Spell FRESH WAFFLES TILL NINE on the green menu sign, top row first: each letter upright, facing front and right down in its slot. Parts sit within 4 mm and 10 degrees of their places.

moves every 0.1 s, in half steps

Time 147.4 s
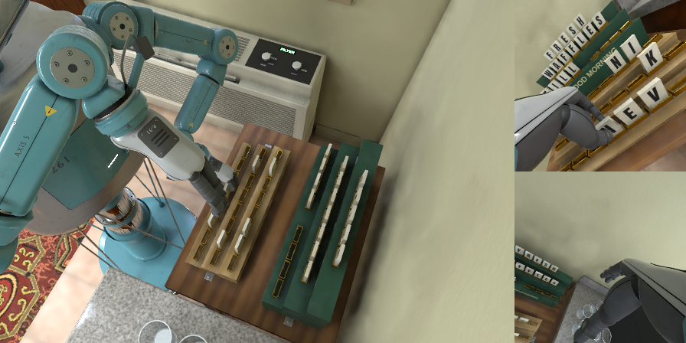C563 R472629311500600500580500440096t515488623i521606624m504606625e405620287 L471774375511599496406512531008t515470624i515436625m506457574e468700446

hold
Lt500496500i500505500
hold
Lt500496500i501505500
Lt500496500i501505500
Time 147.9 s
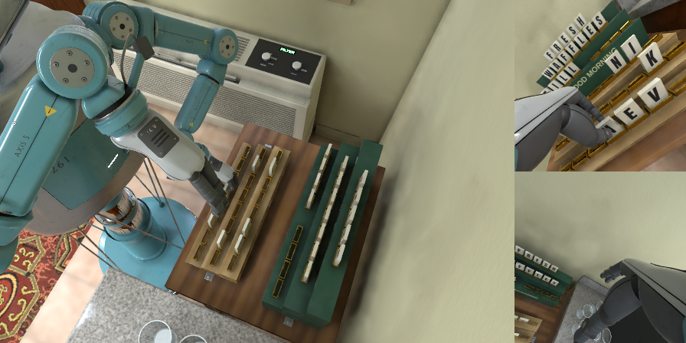C563 R472629311500600500580500440096t515488623i521606624m504606625e405620287 L471773375511599496406512531002t515466624i516441626m506457574e468699447

Li501505500
Lt500496500i500505500
Lt500499500i500502499
Lt500495499i500506498m500500499
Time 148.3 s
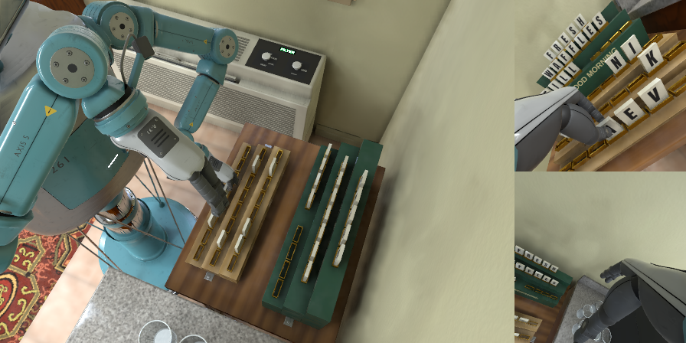C563 R472629311500600500580500440096t515488623i521606624m504606625e405620287 L471773375511599496406512531000t515464625i516444626m506457574e468699447

Lt501491497i502509496m500500497
Lt501490496i502510496
L500492500t501489496i502511496m500500497
L500476500m500500497
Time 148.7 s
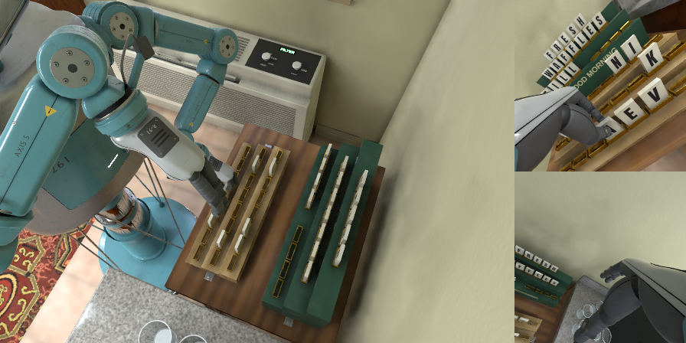C563 R472629311500600500580500440096t515488623i521606624m504606625e405620287 L471773375511599496406512531000t515464624i517445625m506457571e468699447

L502454498m500500497
L505436495m500500497
L516422487e523472503
L527412478m500500497e529468494
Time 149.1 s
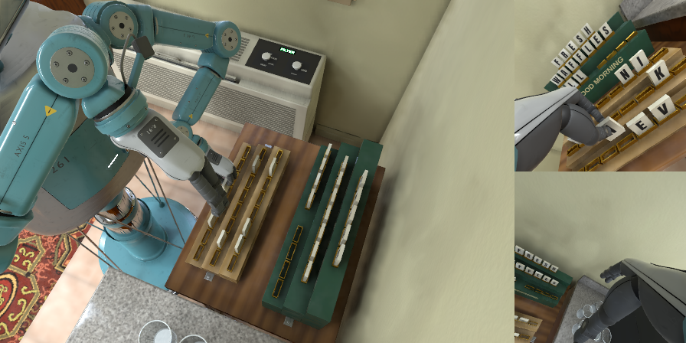C563 R472629311500600500580500440096t515488623i521606624m504606625e405620287 L471763374511599496406512531000t515464624i517446625m507456568e471695448

L541412466e532470485
L554424456m500500497e531474475
L565438448e530478467
L572452441e526482460
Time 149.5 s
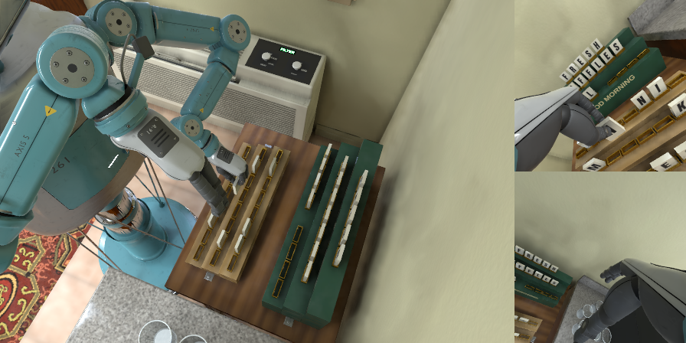C563 R472629311500600500580500440096t515488623i521606624m504606625e405620287 L483744365511599496406512531000t515464624i517446625m507456564e478689444

L578466436m500499499e524488454
L581476433e521492450
L581486433e518496447
L581496433e516498445
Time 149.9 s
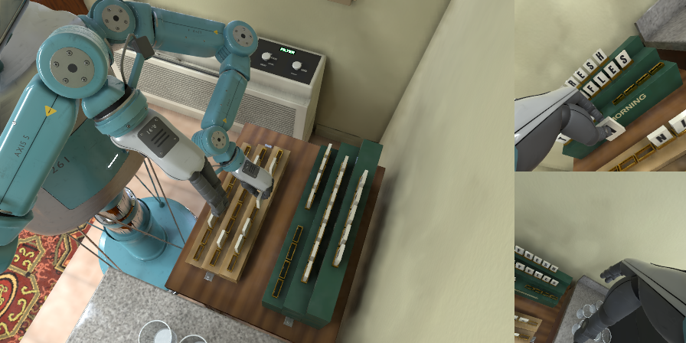C563 R472629311500600500580500440096t515488623i521606624m504606625e405620287 L499739351511599496406512531000t515464624i517446625m507455563e482687433

L583504433e512502442
L583512433e509504436
L574518441e505504439
L559522451e500506447
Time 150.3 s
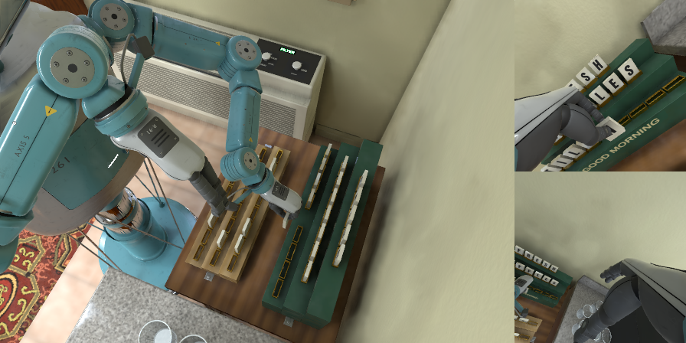C563 R472629311500600500580500440096t515488623i521606624m504606625e405620287 L515740339511599496406511531000t515464624i517446625m507455563e485688421

L540524468e496508462
L522524483e497508478
L509520495
hold
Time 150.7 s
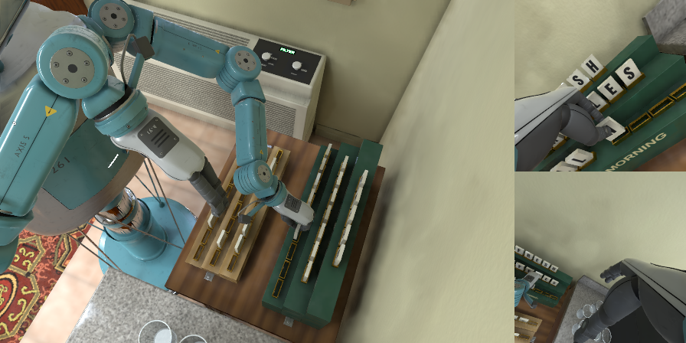C563 R472629311500600500580500440096t515488623i521606624m504606625e405620287 L522745333511599496406512531000t515464624i517446625m507455563e484689415

hold
L500500500
hold
hold
L500504500
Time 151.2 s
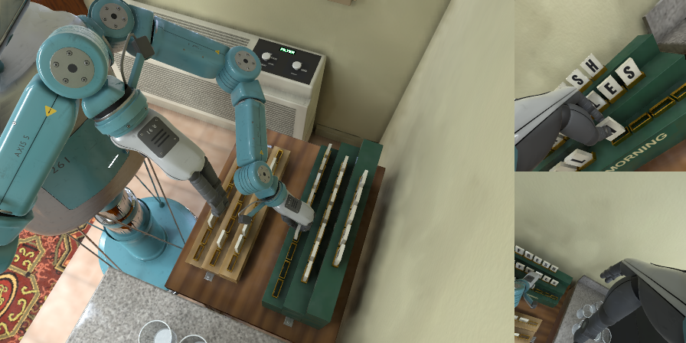C563 R472629311500600500580500440096t515488623i521606624m504606625e405620287 L522746333511599496406512531000t515464624i517446625m507455563e484689415

L500510500
L500512500
L500512498
L498512500
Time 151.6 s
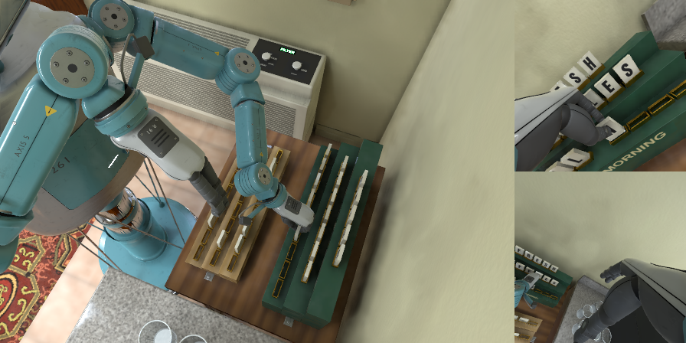C563 R472629311500600500580500440096t515488623i521606624m504606625e405620287 L522748333511599496406512531000t515464624i517446625m507455563e483690415

L498512500
L500512500
L500510500
L500506500
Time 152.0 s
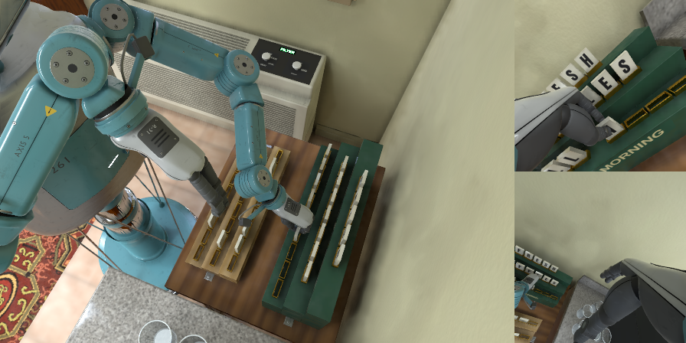C563 R472629311500600500580500440096t515488623i521606624m504606625e405620287 L522750333511599496406512531000t515464624i517446625m507455563e483691414

hold
hold
L500502500t501493498i501506498
Lt500498500i500502500
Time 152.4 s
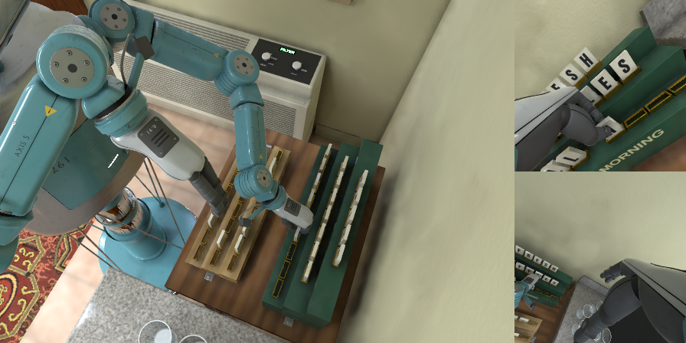C563 R472629311500600500580500440096t515488623i521606624m504606625e405620287 L522751333511599496406512531000t515464624i517445626m507455563e483691414

Lt500501500i500499500
L500500500t500502500i500499500
L500498500i500498499
L500494500t500503500i500498500
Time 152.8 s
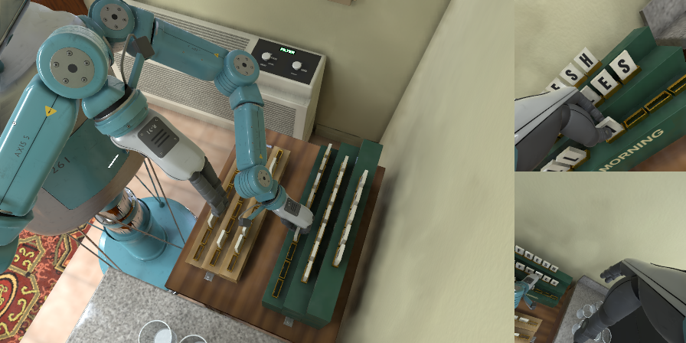C563 R472629311500600500580500440096t515488623i521606624m504606625e405620287 L522751333511599496406512531001t515466624i516444626m507455563e483691414

L502486500t500505500i499493500m500500502
L500478500m500501505
L498462500t500502500m500501503
L490448499m500501506
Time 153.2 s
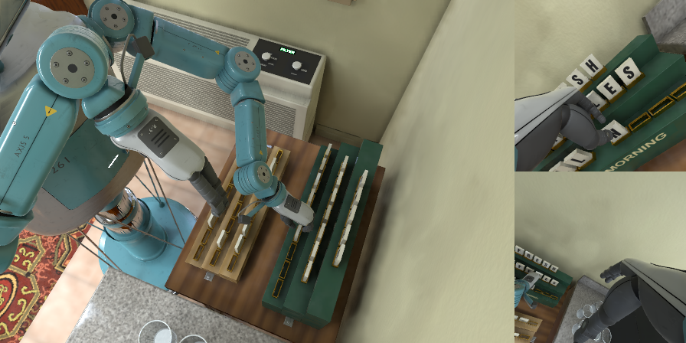C563 R472629311500600500580500440096t515488623i521606624m504606625e405620287 L522744333512599496406512531008t515470624i516437626m507456567e484690415

L463442495m500500505
L436448491m500500505e506488497
L411470489e498500488
L397494489m499500502e491516481
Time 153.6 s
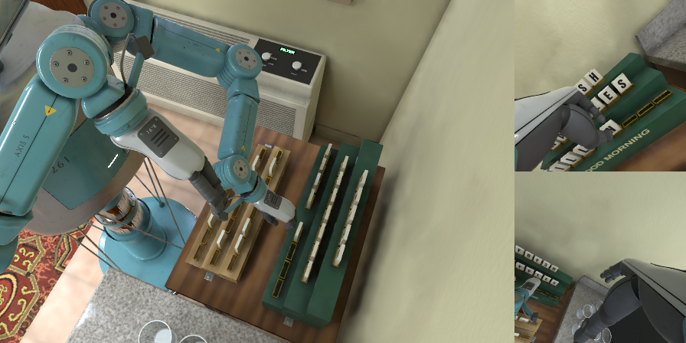C563 R472629311500600500580500440096t515488623i521606624m504606625e405620287 L507736331512599495406513531008t515470624i516436626m507457573e485688415

L395520489e482532474
L399540489e476540471
L411562489m500500501e469544470
L426576491e466544475
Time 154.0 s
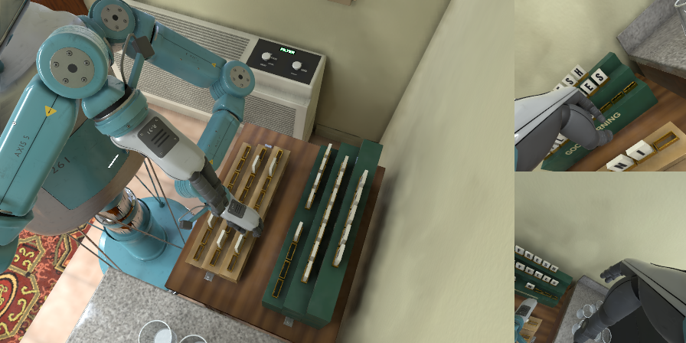C563 R472629311500600500580500440096t515488623i521606624m504606625e405620287 L487745329512599496406512531008t515470624i516436626m506457574e480695410

L451582495e467540483
L471578496e472532490
L488566500500500500500
L496548501
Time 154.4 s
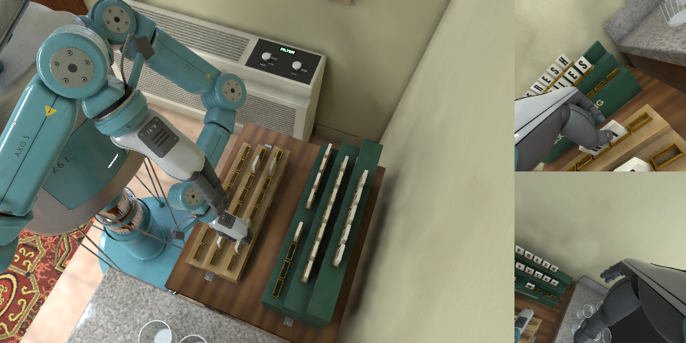C563 R472629311500600500580500440096t515488623i521606624m504606625e405620287 L482760328512599496406512531008t515470624i516436626m506457574e474702407

L500526500
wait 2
L500500500
hold
Lt500496500i500506500
hold
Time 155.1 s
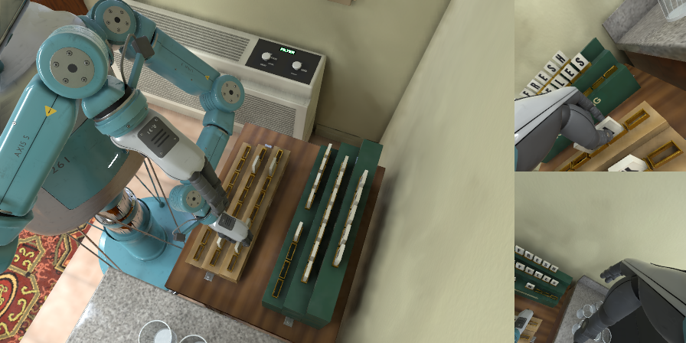C563 R472629311500600500580500440096t515488623i521606624m504606625e405620287 L482762328512599496406512531007t515469624i515438626m506457574e473704407

Lt500496500i500506500
Lt500496500i501506500
Lt500496500i501506500
Lt500496500i501506499
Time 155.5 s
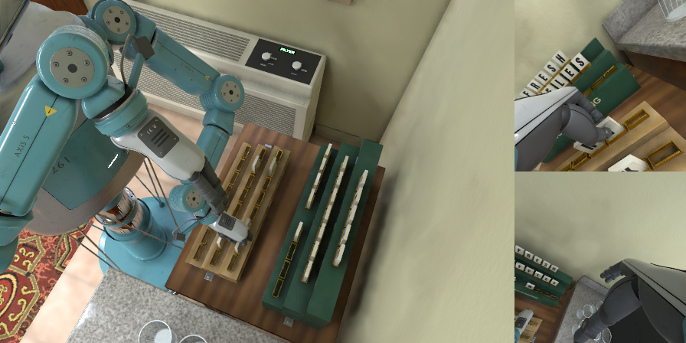C563 R472629311500600500580500440096t515488623i521606624m504606625e405620287 L482762328512599496406512531000t515465624i516444626m506457574e473704407

Li501505498m500500499
Lt501493497i501508496m500500497
Lt501489496i502511496
Li502510496m500500497
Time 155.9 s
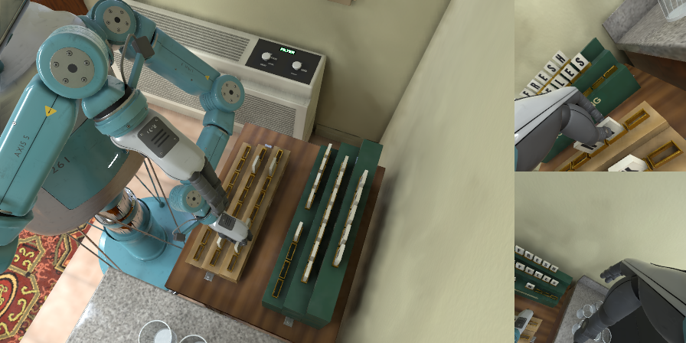C563 R472629311500600500580500440096t515488623i521606624m504606625e405620287 L482762328512599496406512531000t515464624i516446625m506457572e473704407

L500492500i502511497m500500497
L502476500i501511496m500500497
L518460497m500500497
L539452492
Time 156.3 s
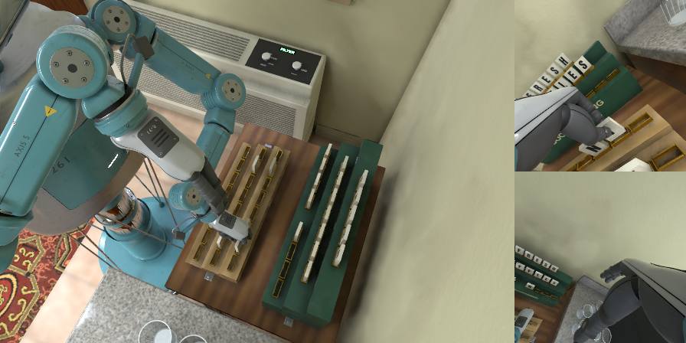C563 R472629311500600500580500440096t515488623i521606624m504606625e405620287 L482759328512599496406512531000t515464624i516446626m506457569e474702408

L563450487m500500497
L584450482e529460494
L596454480m500500497e529456492
L600460479e525460488
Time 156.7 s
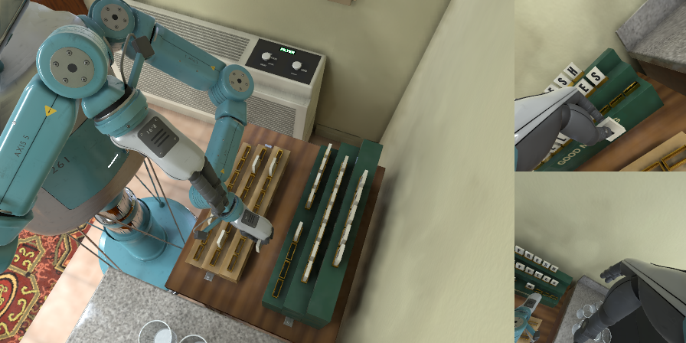C563 R472629311500600500580500440096t515488623i521606624m504606625e405620287 L499748324512599496406512531000t515464624i516446626m506456565e480694407

L592470480e518470485
L577482485t502490497m500499498e512478484
L555496488
L531510493
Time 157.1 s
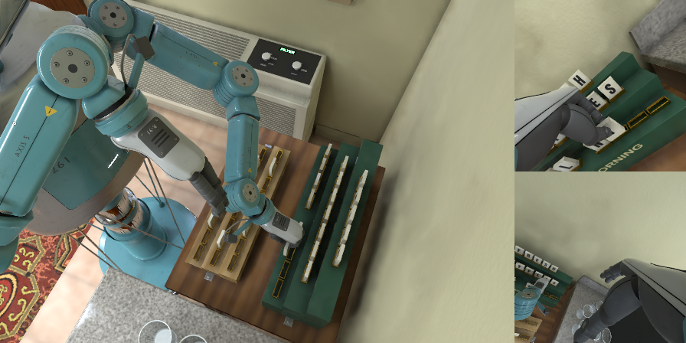C563 R472629311500600500580500440096t515488623i521606624m504606625e405620287 L516744321511599496406512531000t515464624i516446626m506455563e483689404

L514514498
hold
hold
hold
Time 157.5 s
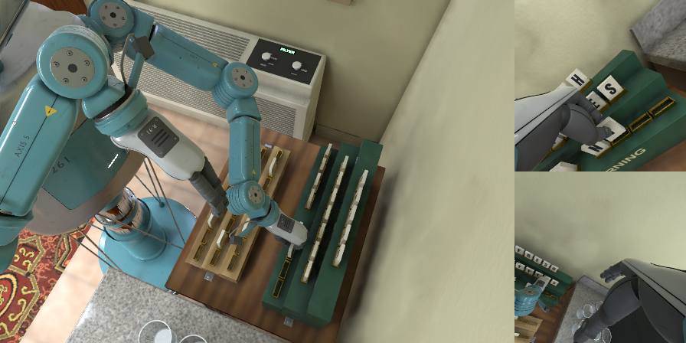C563 R472629311500600500580500440096t515488623i521606624m504606625e405620287 L518746321511599496406512531000t515464624i516446626m506455563e482690403

L500502500
L500506500
L500510500
L500510500
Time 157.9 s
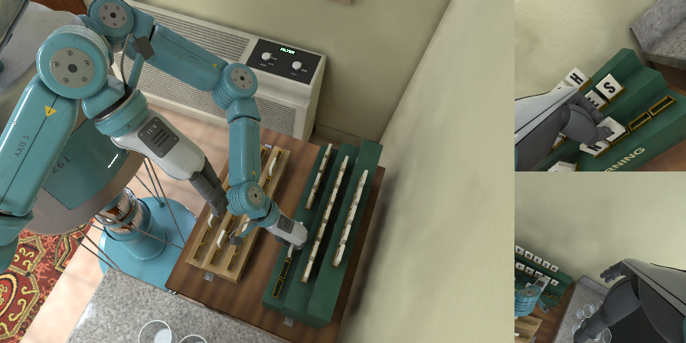C563 R472629311500600500580500440096t515488623i521606624m504606625e405620287 L518747321512599496406512531000t515464624i516446626m506455563e482690403

L500512500
L500512500
L498512498
L498512498
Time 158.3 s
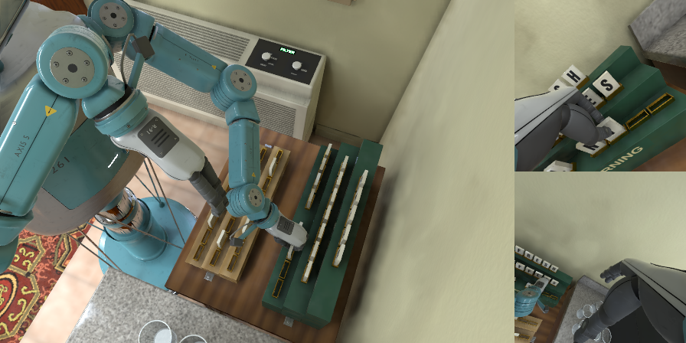C563 R472629311500600500580500440096t515488623i521606624m504606625e405620287 L517749321512599496406512531000t515464624i516446626m506455563e481691403

L500508500
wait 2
L500500500
hold
Lt501493498i501506498
L500502500t500498500i500501500
Lt500501500i500499500
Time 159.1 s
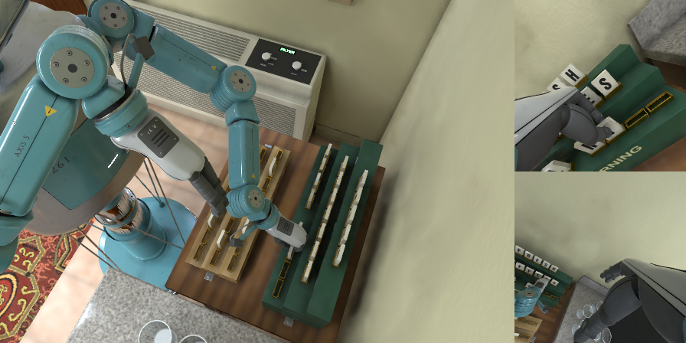C563 R472629311500600500580500440096t515488623i521606624m504606625e405620287 L518750321512599496406512531000t515465624i516445626m506455563e481692403

Lt500502500i500499500
L500498500t500502500i500499500
L500496500t500502500i499498500
L500492500t500506500i499492500m500500502
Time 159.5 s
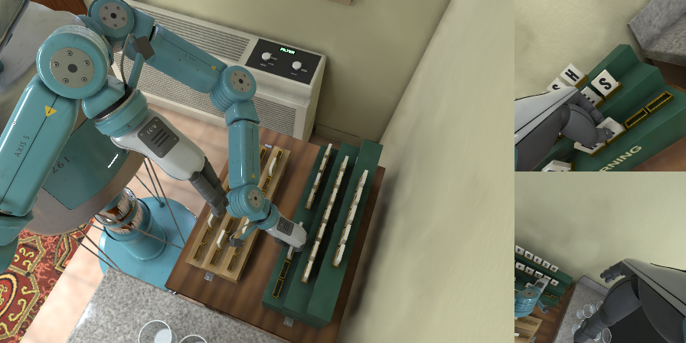C563 R472629311500600500580500440096t515488623i521606624m504606625e405620287 L517750321512599496406512531002t515467625i516444626m506455563e481692403

L500486500t500505500m500503504
L500476502t500502500m500501507
L498462502t500499500m500500504
L489452506m500500503
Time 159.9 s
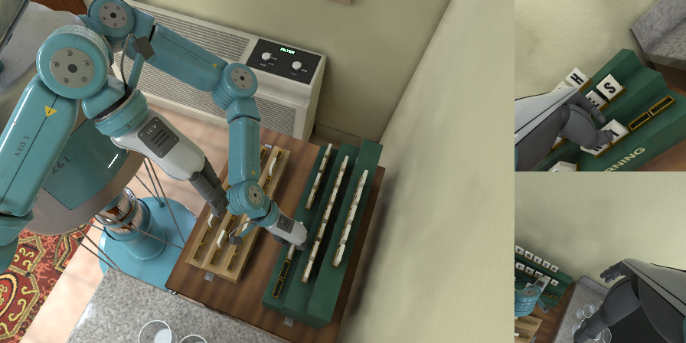C563 R472629311500600500580500440096t515488623i521606624m504606625e405620287 L517745321512599496406512531009t515471625i515436626m506457569e482690404

L470448519i500500499m500500502e513482522
L448460534m500500502e511488535
L430486545m500500502e504502542
L422512550m500500502
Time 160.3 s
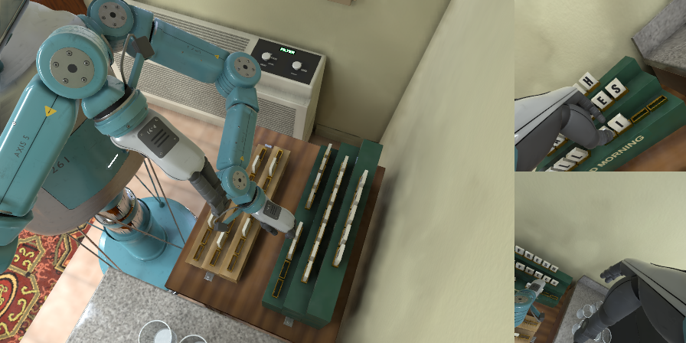C563 R472629311500600500580500440096t515488623i521606624m504606625e405620287 L508737327512599496406513531008t515470625i515436625m506457571e484688410

L422532550m500500502
L426548547m500500502
L433562542m500499502
L444570534e479530519
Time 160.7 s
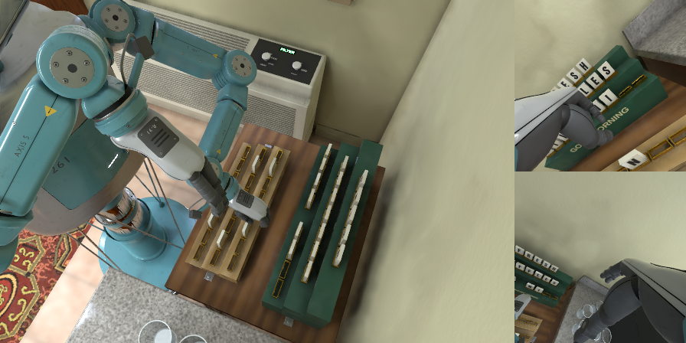C563 R472629311500600500580500440096t515488623i521606624m504606625e405620287 L492746337512599496406513531008t515470625i515436625m506457573e480695418

L463572524
L478566513
L491556505
L496540501
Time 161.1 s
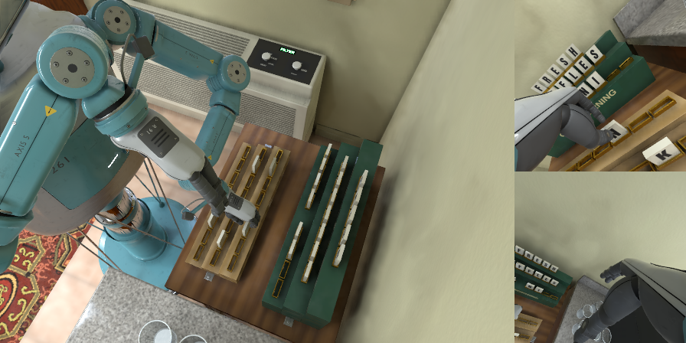C563 R472629311500600500580500440096t515488623i521606624m504606625e405620287 L487759340512599496406512531009t515470625i515436625m506456574e476700420

L500520500
L500506500
hold
hold
Lt500495500i500503500
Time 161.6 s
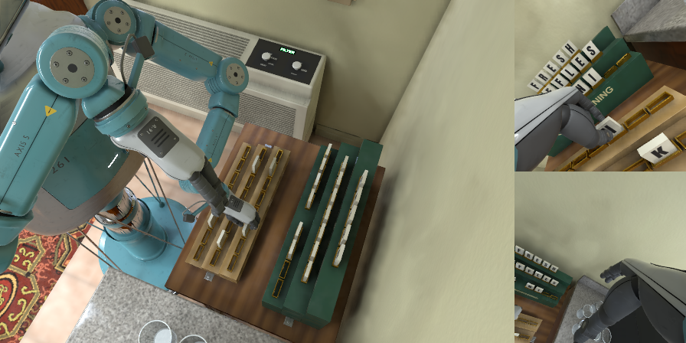C563 R472629311500600500580500440096t515488623i521606624m504606625e405620287 L487762340512599496406512531008t515470625i515436625m506456574e476701420

Lt500494500i500504500
L500500500t500494500i500504500
Lt500495500i500504500
Lt500495500i501504500
